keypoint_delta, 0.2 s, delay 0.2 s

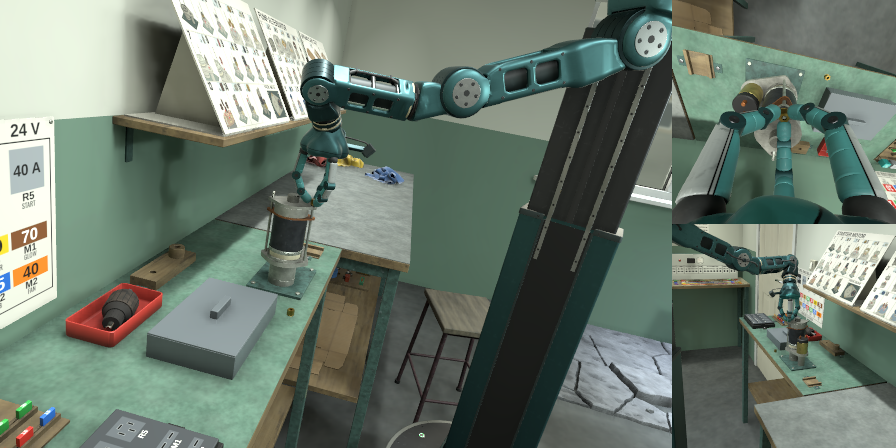R -2 245 916, -3 100 0, -48 -1 -88, 11, tips 0 -14 153, 12 7 153, -12 7 152. Base. Camera 462, 6 31 95, 98 -18 0

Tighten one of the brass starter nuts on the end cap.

R500496500490500515511501483t500493499i507503499m494503500
